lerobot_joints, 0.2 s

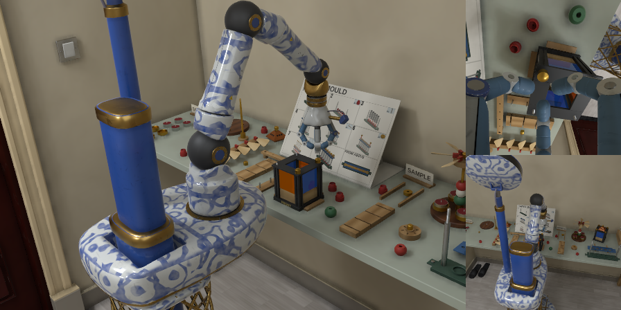R joints 5 19 4 115 -2 47 -163, 458 -10 173, -1 -1 -100, -96 28 1, 24, tips 0 -20 132, 17 10 132, -17 10 133. Torso joints 532. Base. Camera -680 -1077 891, 55 72 -42, 77 -63 -8
{"j1.pos": 5.0, "j2.pos": 18.6, "j3.pos": 4.5, "j4.pos": 114.8, "j5.pos": -2.4, "j6.pos": 47.4, "j7.pos": -162.6, "grip.pos": 17, "thumb_x.pos": 0.0, "thumb_y.pos": -20.3, "thumb_z.pos": 132.2, "index_x.pos": 16.9, "index_y.pos": 9.8, "index_z.pos": 132.4, "middle_x.pos": -17.4, "middle_y.pos": 9.9, "middle_z.pos": 132.6, "t1.pos": 531.9, "forward.pos": 0.0, "left.pos": 0.0, "turn_left.pos": 0.0}

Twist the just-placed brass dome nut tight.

{"j1.pos": 4.9, "j2.pos": 20.2, "j3.pos": 4.5, "j4.pos": 115.7, "j5.pos": -2.7, "j6.pos": 44.9, "j7.pos": -162.2, "grip.pos": 17, "thumb_x.pos": 0.0, "thumb_y.pos": -20.5, "thumb_z.pos": 132.2, "index_x.pos": 17.2, "index_y.pos": 9.9, "index_z.pos": 132.6, "middle_x.pos": -17.7, "middle_y.pos": 10.0, "middle_z.pos": 132.8, "t1.pos": 531.9, "forward.pos": 0.1, "left.pos": 0.2, "turn_left.pos": 0.0}
